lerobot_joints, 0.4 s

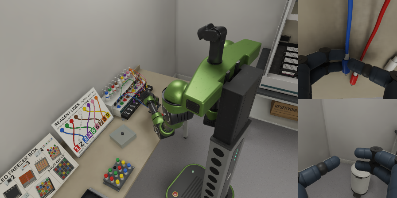R joints 76 -16 106 83 -58 3, 329 -639 930, 53 -84 -6, -84 -54 8, 22, tips 0 -20 130, 12 19 131, -12 19 131. L joints -29 22 76 36 -81 121, 524 -102 814, -6 1 -100, 1 -100 -1, 3, tips 0 9 124, 12 -11 131, -12 -13 132. Torso joints 616. Base. Camera -358 844 2121, 53 -53 -67, -75 -66 -7
{"right_j1.pos": 75.5, "right_j2.pos": -16.0, "right_j3.pos": 106.1, "right_j4.pos": 83.3, "right_j5.pos": -58.0, "right_j6.pos": 2.5, "right_grip.pos": 17, "right_thumb_x.pos": 0.0, "right_thumb_y.pos": -20.0, "right_thumb_z.pos": 129.7, "right_index_x.pos": 11.5, "right_index_y.pos": 19.3, "right_index_z.pos": 130.8, "right_middle_x.pos": -11.5, "right_middle_y.pos": 18.8, "right_middle_z.pos": 130.6, "left_j1.pos": -29.0, "left_j2.pos": 22.3, "left_j3.pos": 76.2, "left_j4.pos": 35.7, "left_j5.pos": -80.9, "left_j6.pos": 120.9, "left_grip.pos": 3, "left_thumb_x.pos": 0.0, "left_thumb_y.pos": 8.7, "left_thumb_z.pos": 124.1, "left_index_x.pos": 11.5, "left_index_y.pos": -10.8, "left_index_z.pos": 130.8, "left_middle_x.pos": -11.5, "left_middle_y.pos": -12.5, "left_middle_z.pos": 131.5, "t1.pos": 616.4, "forward.pos": 0.0, "left.pos": 0.0, "turn_left.pos": 0.0}

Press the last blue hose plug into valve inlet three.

{"right_j1.pos": 75.5, "right_j2.pos": -16.0, "right_j3.pos": 106.1, "right_j4.pos": 83.3, "right_j5.pos": -58.0, "right_j6.pos": 2.5, "right_grip.pos": 18, "right_thumb_x.pos": 0.0, "right_thumb_y.pos": -20.0, "right_thumb_z.pos": 129.8, "right_index_x.pos": 11.5, "right_index_y.pos": 19.2, "right_index_z.pos": 130.9, "right_middle_x.pos": -11.5, "right_middle_y.pos": 19.2, "right_middle_z.pos": 130.8, "left_j1.pos": -29.0, "left_j2.pos": 22.6, "left_j3.pos": 79.9, "left_j4.pos": 35.4, "left_j5.pos": -84.2, "left_j6.pos": 123.3, "left_grip.pos": 0, "left_thumb_x.pos": 0.0, "left_thumb_y.pos": -7.7, "left_thumb_z.pos": 112.2, "left_index_x.pos": 11.5, "left_index_y.pos": 6.3, "left_index_z.pos": 119.6, "left_middle_x.pos": -11.5, "left_middle_y.pos": 7.1, "left_middle_z.pos": 118.5, "t1.pos": 616.4, "forward.pos": 0.0, "left.pos": 0.1, "turn_left.pos": 0.0}
